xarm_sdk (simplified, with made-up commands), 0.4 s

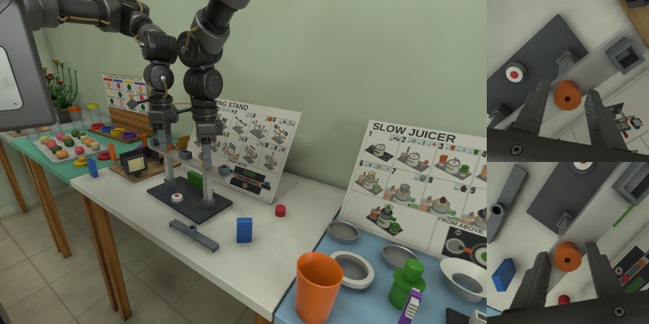R 449 -37 164, 0 0 -100, 48 88 0, 39. L 414 150 164, 0 0 -100, 68 74 0, 39. Base. Camera 109 -587 448, 60 69 -41, 76 -64 2
right.set_servo_cartesian([448.6, -36.6, 164.4, 179.8, 0.2, 151.5])
right.set_gripper_position(298)
left.set_servo_cartesian([414.2, 150.3, 164.4, 179.8, 0.1, 137.4])
left.set_gripper_position(301)
base.move(0.0, 0.0, 0.0)

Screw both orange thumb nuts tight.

right.set_servo_cartesian([448.0, -35.9, 165.2, 180.0, 0.2, 171.6])
left.set_servo_cartesian([414.4, 150.1, 165.3, 179.8, 0.1, 157.5])
